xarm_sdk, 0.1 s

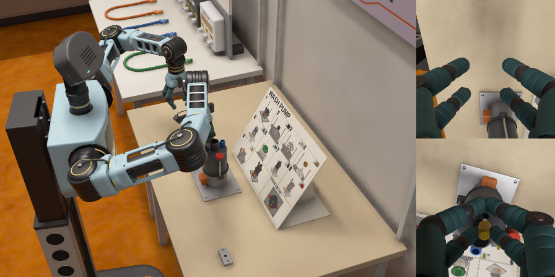R 403 39 216, -1 -4 -100, -41 91 -3, 0, tips 19 -5 129, 19 5 129, -19 11 131, -19 -14 130. L 356 288 205, 0 0 -100, 99 17 0, 32, tips 19 24 131, 19 -24 131, -19 -25 131, -19 25 131. Base. Camera 275 -1283 1277, 9 78 -62, 99 -15 -4
right.set_servo_cartesian([402.9, 39.1, 216.4, -178.2, -1.4, -155.5])
right.set_gripper_position(0)
right.move_thumb(18.5, -5.4, 129.3)
right.move_index(18.6, 5.0, 129.5)
right.move_middle(-18.6, 10.6, 130.6)
right.move_ring(-18.6, -14.4, 130.5)
left.set_servo_cartesian([356.1, 288.2, 205.5, 179.9, 0.1, 99.7])
left.set_gripper_position(246)
left.move_thumb(18.7, 24.5, 131.1)
left.move_index(18.6, -24.1, 131.1)
left.move_middle(-18.6, -24.6, 131.2)
left.move_ring(-18.6, 24.5, 131.1)
base.move(0.0, 0.0, 0.0)

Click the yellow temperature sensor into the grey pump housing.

right.set_servo_cartesian([403.0, 38.4, 214.8, -178.2, -1.4, -155.5])
right.move_thumb(18.5, 7.1, 122.6)
right.move_index(18.6, -14.7, 117.6)
right.move_middle(-18.6, -12.3, 118.0)
right.move_ring(-18.6, 8.4, 118.9)
left.set_servo_cartesian([356.1, 288.3, 205.4, 179.9, 0.0, 99.7])
left.move_thumb(18.7, 24.2, 131.6)
left.move_index(18.6, -24.4, 131.2)
left.move_middle(-18.6, -24.4, 131.2)
left.move_ring(-18.6, 24.4, 131.2)
